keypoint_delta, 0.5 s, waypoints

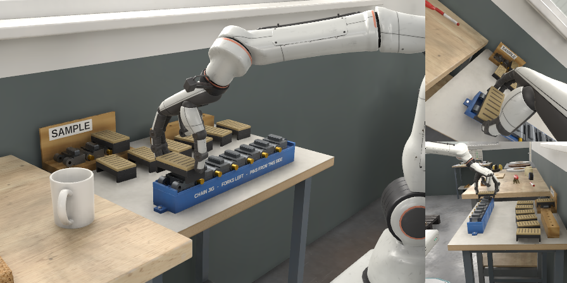R -65 425 1155, 1 100 -1, -75 1 67, 96, tips 21 8 177, 34 125 178, 9 125 178, -15 60 80, -31 59 72. Base. Camera 538, 1 32 95, 100 -2 0

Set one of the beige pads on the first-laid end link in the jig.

R500516501489500509511501489t502533497i499484500m500483498r500500500l501500500 B500500500
